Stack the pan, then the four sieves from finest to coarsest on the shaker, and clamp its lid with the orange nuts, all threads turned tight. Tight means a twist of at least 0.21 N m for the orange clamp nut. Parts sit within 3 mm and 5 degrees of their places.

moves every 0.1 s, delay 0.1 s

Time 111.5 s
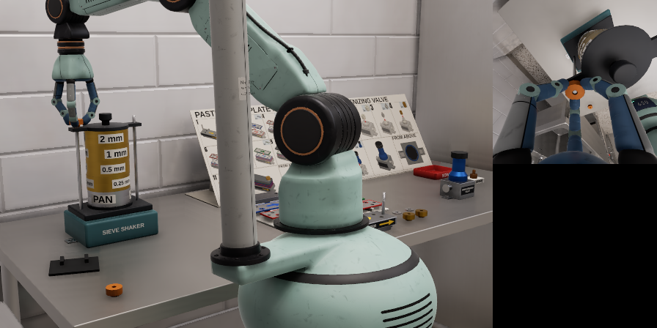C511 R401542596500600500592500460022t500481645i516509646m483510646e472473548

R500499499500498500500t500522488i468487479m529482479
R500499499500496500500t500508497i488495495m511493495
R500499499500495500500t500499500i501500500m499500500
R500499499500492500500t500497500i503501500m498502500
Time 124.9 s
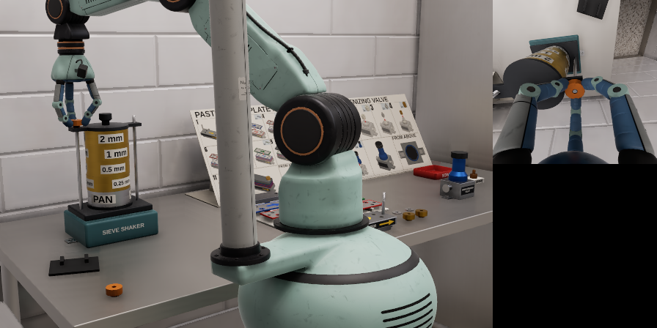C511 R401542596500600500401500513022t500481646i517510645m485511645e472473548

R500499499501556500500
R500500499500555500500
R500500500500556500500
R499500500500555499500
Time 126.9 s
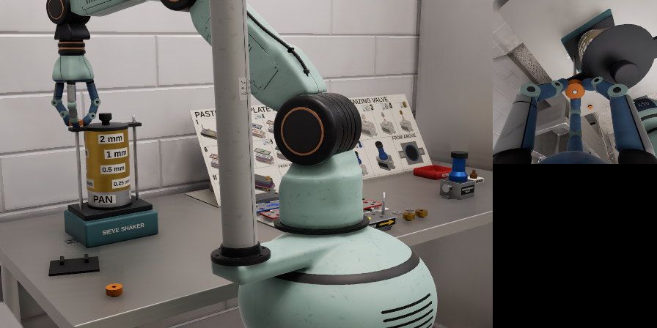C511 R401542596500600500592500460022t500481645i517511645m485510645e472472548

R500500500500498500500t500508496i489493495m509493495
R500500501500497500500t500499500i501500500m499500500
R500500501500496500500t500497500i502501500m498501500
R500501500500493500500t500496500i503502500m497502500
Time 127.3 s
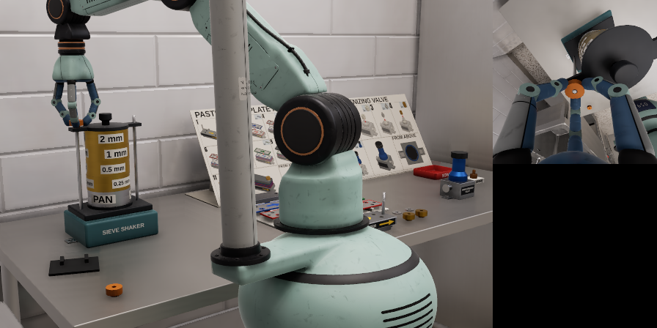C511 R401542596500600500593501462025t500479646i518511646m483511646e473472547

R500501500500477500500
R500500501499459500500
R500500501499451500500t500499500i501501500m498501500
R500500500500451500500t500498500i502501500m497501500
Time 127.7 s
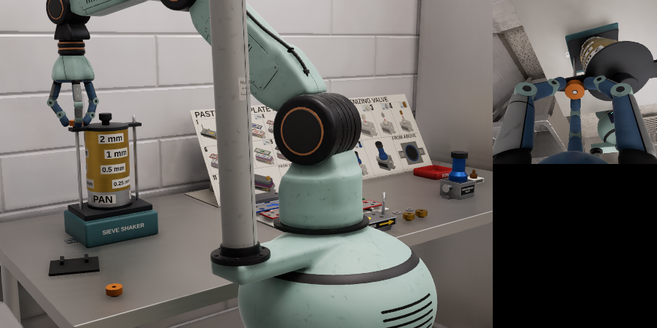C511 R401542596500600500600500496032t500476646i521513646m480513646e472472548

R500500500500450500500
R500500500500449501500m498500501
R500500500499450501500t500499501
R500499500499450500500i501500501m499500501
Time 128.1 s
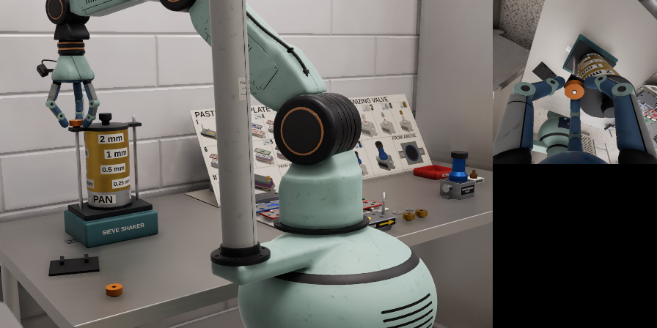C511 R401542596500600500576500565036t500474646i522514646m478514646e472472548

R500500500500450500500
R500500500500450501500
R500500500500450500500
R500500500500453500500
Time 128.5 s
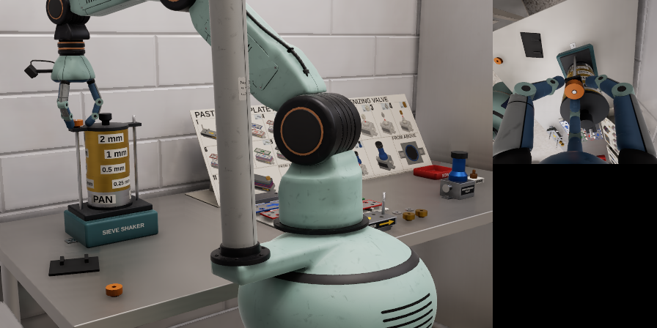C511 R401542596500600500512500599038t500473647i523514647m477514647e472472548

R500500500499471500500
hold
hold
hold
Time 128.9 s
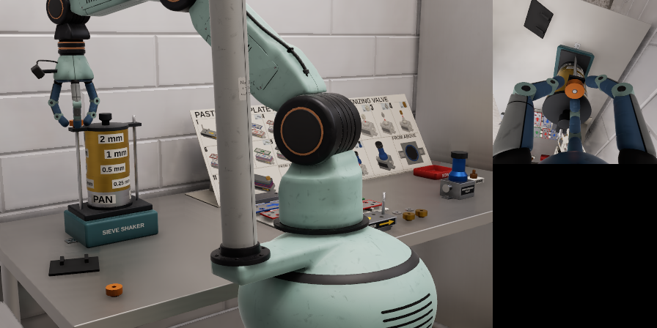C511 R401542596500600500467500594038t500473647i523514647m477514647e472473548

R500500500500502500500t500505500i495497500m504497500
R500500500500503500500
R500500500500503500500t500505500i495497500m505497500
R500500500500503500500t500505500i495497500m505497500
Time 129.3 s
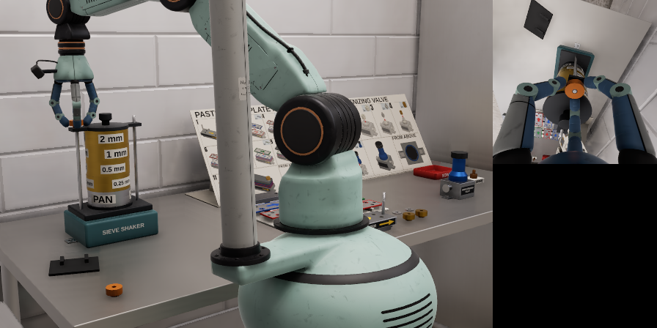C511 R401542596500600500469500595031t500477647i520512647m479512647e472473548

R500500499500504500500t500506498i492495497m507496497
R500500500500507500500t500514494i482489490m517491491
R500500500501522500500t500519490i476486484m523486485
R500500500501540500500t500517491i477487486m520487487
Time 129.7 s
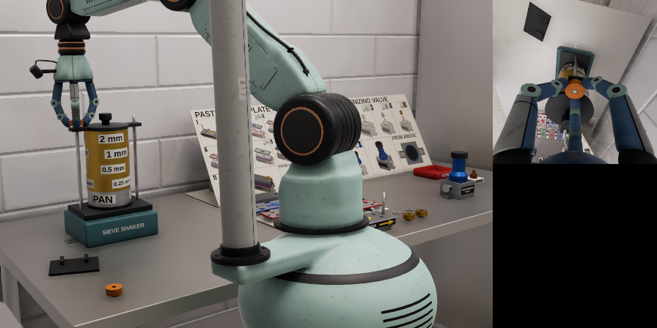C511 R401542596500600499476500597025t500480647i518510647m483511646e472473548

R500500500500548500500i479488487m519488488
R500499500500549500500t500517491i478486486m520487487
R500499500500549499500t500521489i474484482m524484483
R499499500501550499500t500524486i470482478m528482479
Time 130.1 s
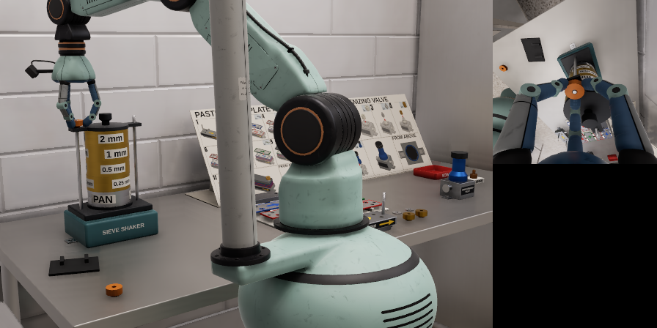C511 R401542596500600500539500592023t500480646i517510646m484510646e473472548

R499499500501550500500t500526485i469481476m530481477
R500499500501550500500
R500499500500550500500i469480475m530480476
R500499500500550500500t500526485
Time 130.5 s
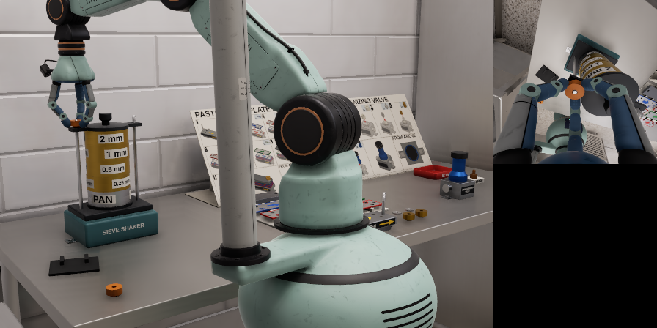C511 R401542596500600500591500541022t500481646i516511646m484510646e472472548

R500499500500550500500
R500499500501546499500
R500499500501529499500
R500499500500511500500t500524486i471481478m528481479
